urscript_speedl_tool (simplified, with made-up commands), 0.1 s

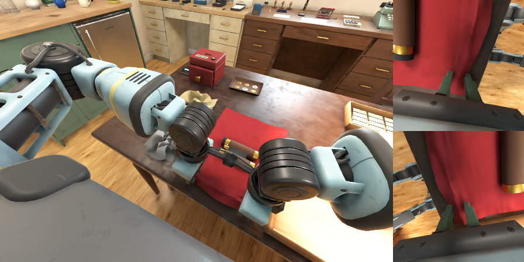R 129 411 97, -1 100 0, 53 0 85, 26. L -6 411 181, 0 100 0, -53 0 -85, 27. Base. Head 25 50. Camera 424, 0 77 64, 100 0 0

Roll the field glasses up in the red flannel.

right: speedl(in_tool([0.003, 0.013, 0.000, 0.00, 0.00, 0.00]), a=5)
right: rq_move(218)
left: speedl(in_tool([-0.004, -0.017, 0.000, 0.00, 0.00, 0.00]), a=5)
left: rq_move(217)
set_base([0.000, 0.000, 0.00])
set_head([0.00, 0.00])
